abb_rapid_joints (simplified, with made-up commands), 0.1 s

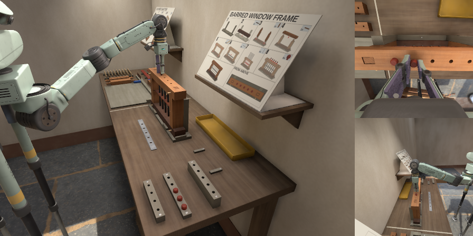R joints -48 112 77 46 -98 -114 -3, 802 241 294, 0 0 -100, 1 -100 0, 17. Torso joints 607. Base. Camera 444 -871 622, 33 81 -48, 93 -38 0
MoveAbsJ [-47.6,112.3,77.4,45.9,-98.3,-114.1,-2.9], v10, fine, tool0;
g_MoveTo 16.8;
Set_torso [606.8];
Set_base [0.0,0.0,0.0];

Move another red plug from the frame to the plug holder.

MoveAbsJ [-48.5,113.0,75.5,49.3,-99.3,-115.0,-6.2], v150, fine, tool0;
g_MoveTo 11.0;
